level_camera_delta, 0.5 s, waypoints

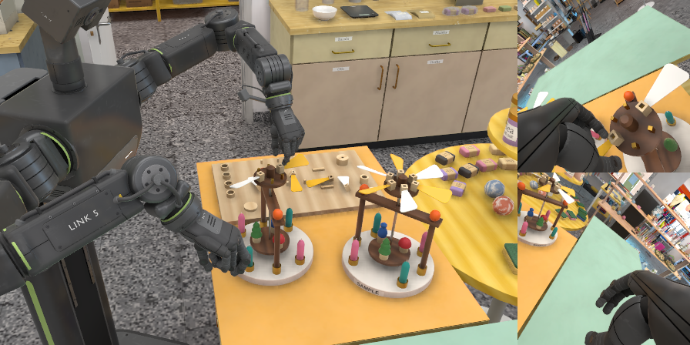R -64 575 587, 0 100 0, 100 0 -9, 30, tips 12 18 104, 20 61 105, 6 60 105, -8 34 55, -18 33 50. L 47 626 1006, -12 99 8, -51 -13 85, 15, tips 13 -21 105, 13 -60 105, 5 -37 60, -9 -34 53, -18 -33 48. Base. Camera 909, 0 56 83, 100 1 0

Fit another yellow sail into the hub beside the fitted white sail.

R500500501500500500501t500500500i500499500m500500500r500500499l501500499 L516534641510433490499t500500500i500503500m500500502r500500502l501500501 B500500500
